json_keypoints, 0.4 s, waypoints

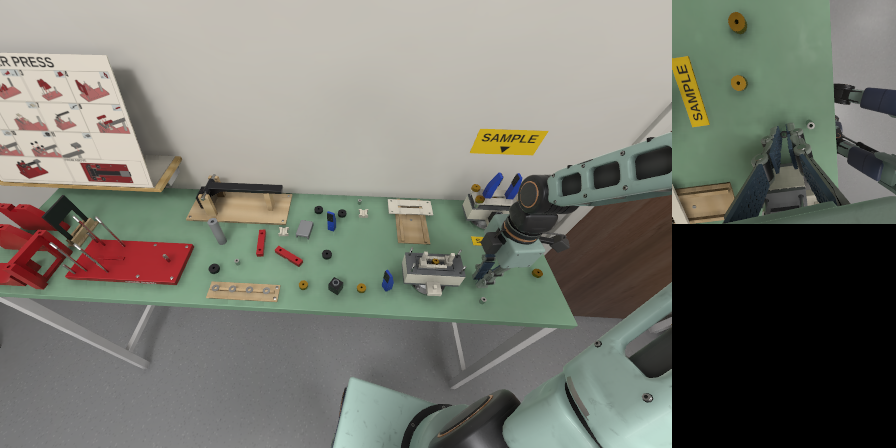R 420 -85 39, 0 0 -100, -94 -34 0, 11. Base. Camera -6 157 653, 61 18 -77, 29 -96 0
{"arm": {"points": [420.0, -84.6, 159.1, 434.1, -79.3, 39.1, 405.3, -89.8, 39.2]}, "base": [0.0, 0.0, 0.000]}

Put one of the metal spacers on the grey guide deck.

{"arm": {"points": [417.2, -74.4, 264.8, 426.0, -71.0, 144.8, 407.3, -78.0, 144.8]}}
